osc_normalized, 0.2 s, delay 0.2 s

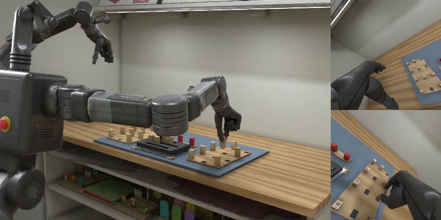R 456 -563 104, 0 0 -100, 98 -20 0, 3, tips 15 34 124, 16 59 125, 7 44 69, -10 40 61, -21 40 55. L 514 17 345, 0 0 -100, -100 0 0, 96, tips 15 12 123, 21 -106 124, 4 -106 125, -13 -107 122, -28 -104 102. Base. Camera -835 -1013 466, 87 46 -19, 47 -88 2

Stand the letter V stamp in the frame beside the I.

[0.017, 0.280, 0.001, 0.000, 0.000, 0.000, 1.00, -0.003, 0.006, 0.001, 0.000, 0.000, 0.000, 0.000, 0.001, -0.011, 0.000, 0.000, 0.000, -0.002, 0.005, -0.007, 0.000, 0.000, 0.000, 0.000, 0.000, 0.000, -1.00, 0.000, 0.000, 0.000, 0.000, 0.000, 0.000, 0.000, 0.000, 0.000, 0.000, 0.000, 0.000, 0.000, 0.000, 0.000, 0.000, 0.000, 0.000]
